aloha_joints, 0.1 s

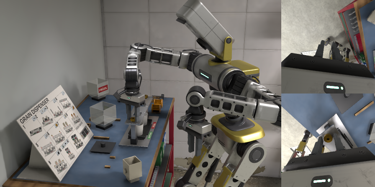R joints 102 26 -101 97 -80 83 -144, 437 -71 936, 0 0 -100, 56 -83 0, 35. L joints 116 84 -104 119 -82 98 -128, 343 369 976, 0 0 -100, 29 -96 0, 24. Torso joints 368. Base. Camera 874 1405 1628, -29 -89 -35, -95 32 -3
[2.018, 1.463, -1.823, 2.069, -1.435, 1.718, -2.235, 0.22, 1.778, 0.450, -1.758, 1.701, -1.396, 1.453, -2.513, 0.32, 0.368, 0.000, 0.000, 0.000]

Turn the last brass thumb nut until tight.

[2.019, 1.463, -1.823, 2.069, -1.435, 1.718, -2.234, 0.22, 1.772, 0.450, -1.752, 1.700, -1.402, 1.457, -2.601, 0.32, 0.368, 0.000, 0.000, 0.000]
